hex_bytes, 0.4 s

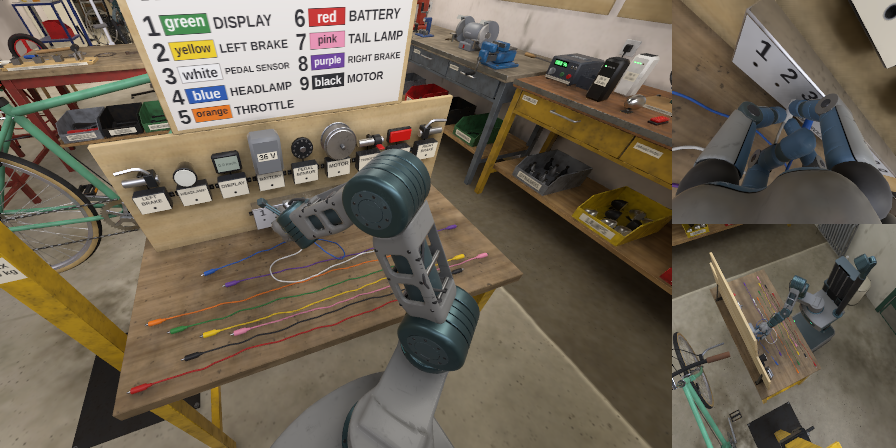R -145 597 643, -25 65 72, 95 0 32, 2, tips 0 -9 157, 22 0 158, 0 13 156, 23 0 98. Base. Head -27 43. Camera 670, 0 69 73, 100 0 0

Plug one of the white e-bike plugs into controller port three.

7A17FA792800800800FFA800800800800800800800800800800800800800800800800800
